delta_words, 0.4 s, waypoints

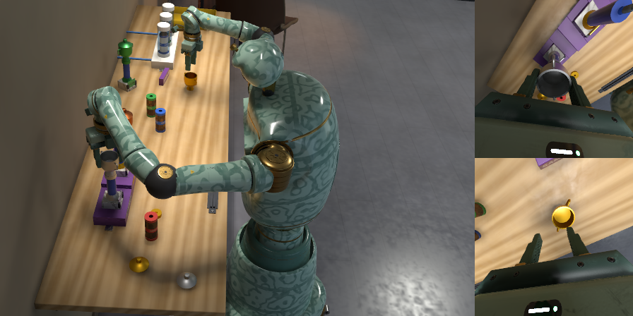R -98 1123 1963, 0 100 0, 31 0 95, 50. L -293 1046 1223, 0 100 -1, 87 1 50, 56. Base. Camera 1259, 6 63 77, 100 -9 0

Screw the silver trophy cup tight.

R right 0 L right 0 open 49 B500500500
